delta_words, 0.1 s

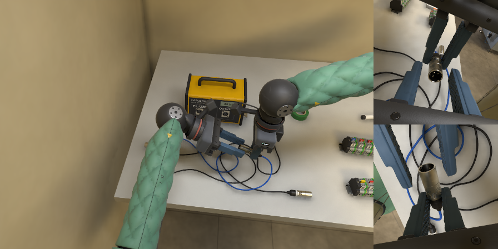R 195 650 488, -8 100 2, 18 0 98, 18. L 152 642 496, 91 36 -19, -15 -14 -98, 37. Camera 775, 0 74 67, 100 -1 0

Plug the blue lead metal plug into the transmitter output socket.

R right 0 close 17 L right 2 down 1 near 1 tipaway 0
